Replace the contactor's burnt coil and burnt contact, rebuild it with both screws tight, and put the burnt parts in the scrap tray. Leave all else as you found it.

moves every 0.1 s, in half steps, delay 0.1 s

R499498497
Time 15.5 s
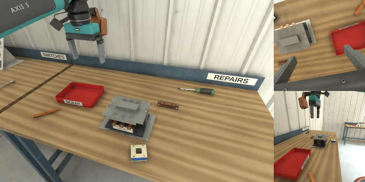C536 R454557379500600500406500534110

B504497500
B513490500
B525479500
B536470501
B543465501
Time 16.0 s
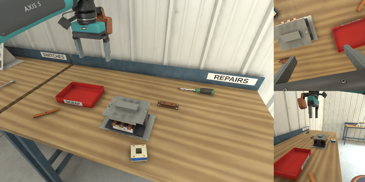C536 R461557384500600500406500534110

B545463501
B543465500
B537470500
B527478500
B515488500
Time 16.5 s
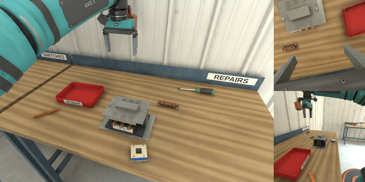C536 R485557398500600500406500534110

hold
hold
hold
hold
hold
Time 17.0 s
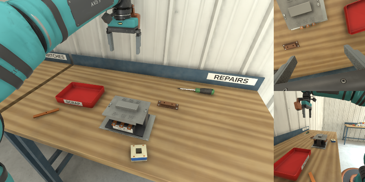C536 R487557399500600500406500534110

hold
hold
R516496501500506500460
R540494505500516500460
R578498512500530500460
R609506516500540500476
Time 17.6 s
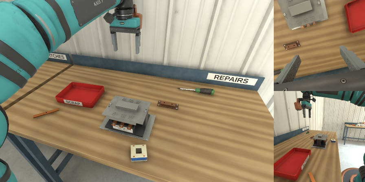C536 R490557400500600500407500537080

R631524519500548500500
R637538519500552500500
R637554519501552498500
R633564518501550498500
R631574519501548498500
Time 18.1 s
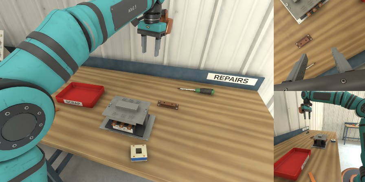C536 R517563405499600500426499567056

R626580519501548498500
R625584519499546497500
R623586518499546497500
R621586517501546498500
R621588517500546500500
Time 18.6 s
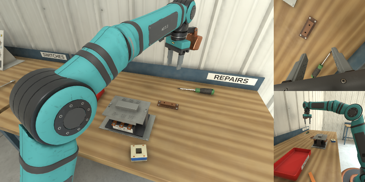C536 R547581409500600500456500590056

R621584517501546498500
R622582520501546498500
R625578519501548498500
R626574519500548500500
R626568519500548500500
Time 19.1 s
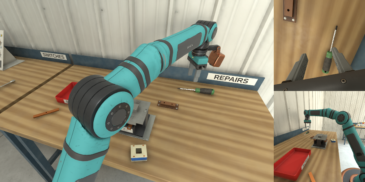C536 R575601414500600500492500600056

R621558517501546498500
R595542513499536497500
R565526507499526497500
R532512505
hold
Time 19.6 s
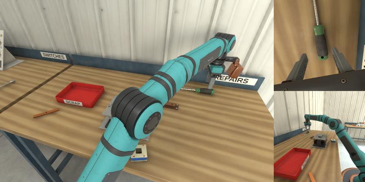C536 R600614417500600500524500597056

hold
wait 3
R496494499
R494494498
hold
hold
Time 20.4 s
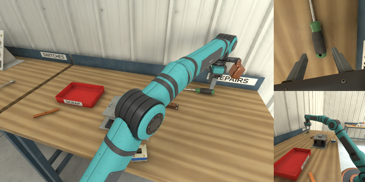C536 R602614418500600500526500597056

hold
R498504499502502501500
R500516500502504501500
R500534500
R500548500500504500500
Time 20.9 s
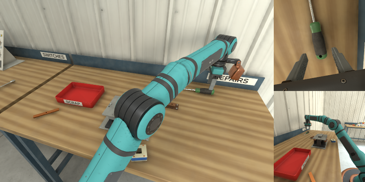C536 R601616418500600500527500596056

R498554499
R498548499
R499534497
R498520499
hold
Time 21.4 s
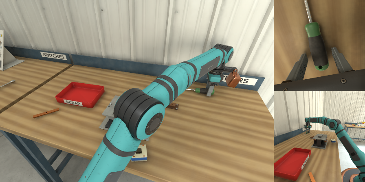C536 R602627418500600500528500596056

R498500499
hold
hold
R498496499500500500460
R496496499500500500460
R496496499500500500460
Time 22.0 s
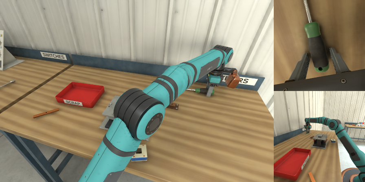C536 R602628418500600500528500596037

R496496499500500500490
R498496499500500500490
R498496499500500500490
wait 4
R496486499
R494472498501496498500
R481452500499484491500
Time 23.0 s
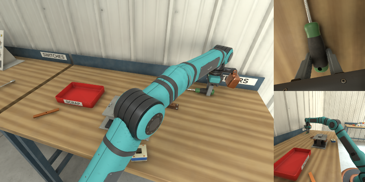C536 R602628418500600500528500596032

R466438501497470484500
R446432505496452473500
R432430507499440466500
R423428510502430463500
R418424510506428462500
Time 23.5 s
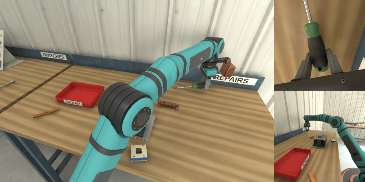C536 R594616419514599500502500600032

R417422514510426463500
R417422514514428465500
R416424518520428467500
R413430519524428468500
R411438521529426472500
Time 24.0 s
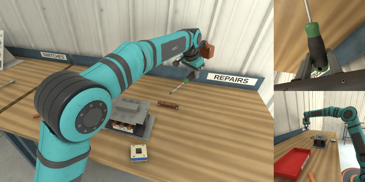C536 R576599422536590522447500585032

R409450520530426474500
R411470519532430481500
R416490516530438485500
R437514512524452491500
R458530507516468495500
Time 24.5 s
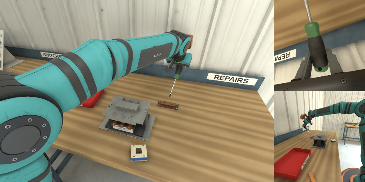C536 R556590427530574560410500544032

R480532504
R491522501
R496508499
R497502497500500500500
hold
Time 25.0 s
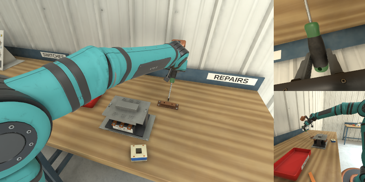C536 R551596428522569569405500531032

R498496499
hold
R498496499
R497498495
R496498492
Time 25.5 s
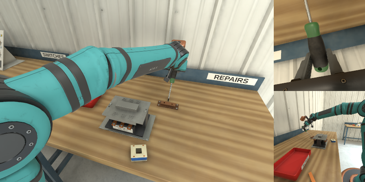C536 R551596428522569569405500531032

R494496485
R492494480496500501500
R490490473491500503500
R489486471484500505500
R487480464472498507500
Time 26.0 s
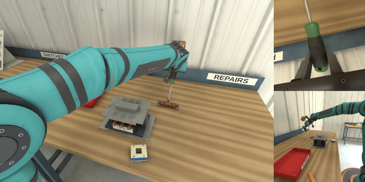C536 R550596425522570568405500531033

R483476456463498511500
R483472450458500513500
R482474447456500512500
R481476445457500515500
R477480442455500514500
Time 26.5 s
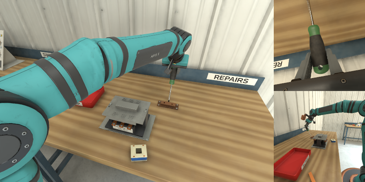C536 R547591416515586548405500531032

R478482440455500514500
R477486442453500514500
R479490442455500514500
R480496447459500514500
R485502457467500510500
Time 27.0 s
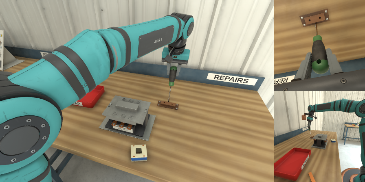C536 R543587403506598517405500531032

R487508468476500509500
R493512483485500506500
R495514490
R497516497
hold
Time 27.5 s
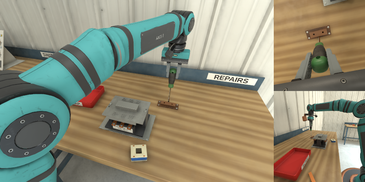C536 R541587397500600501405500531031

hold
R499510502
R498504499497500501500
R496492499497504501500
R494478494498512499500
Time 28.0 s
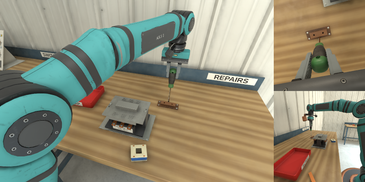C536 R541587397500600500405500531031

R482462483500536500500
R468452468500566500500
R456448456500596500500
R448448449500616500500
R446446446500626500500
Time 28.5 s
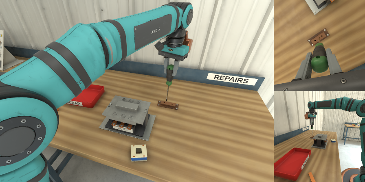C536 R535579391500600500428500570031

R446446446500628500500
R446446446500626500500
R446446448498626499500
R446448446498626499500
R446452446498626499500
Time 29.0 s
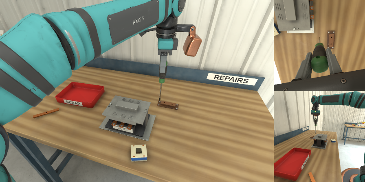C536 R524567379500600500520500598031

R446456446500626500500
R446460446500626500500
R446468446500626500500
R446482446500626500500
R448492449500620500500
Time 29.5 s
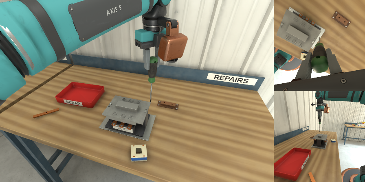C536 R512559367500600500593500537031

R459500459499596502500
R472504471499568502500
R486504485499536502500
hold
hold
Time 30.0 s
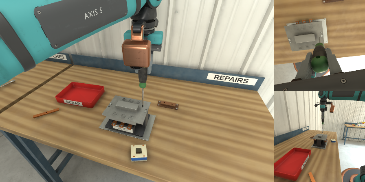C536 R505560360500600500598500479031

hold
R501500496500508500500
R506504496501518498500
R510512495501528498500
R514518496500532500500
R511520498500526500500
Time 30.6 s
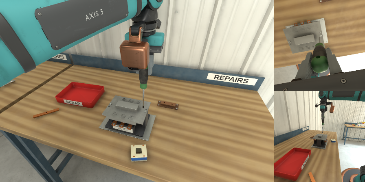C536 R506561359500600500595500469031

R507518498500518500500
R501514498
R499508497
R499504497
hold
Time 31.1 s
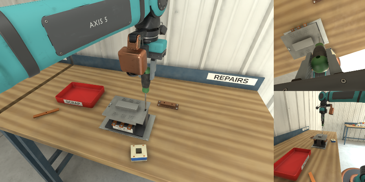C536 R508565359500600500590500457031

hold
R496502499500454500500
R496502499500410500500
R494500498500376500500
R494500498500370500500
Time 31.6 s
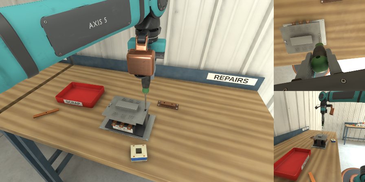C536 R508565359500600500599500489031

R494500498500368500500
R495500496500370500500
R495500496500370500500
R495500496500370500500
R496500494500368500500
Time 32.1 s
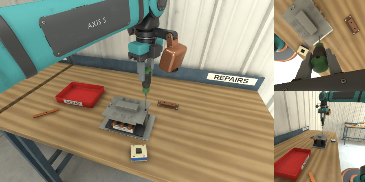C536 R507565359500600501562500579031

R496500494500368500500
R497500495500368500500
R497500495498370499500
R499500496498370499500
R500500494500368500500
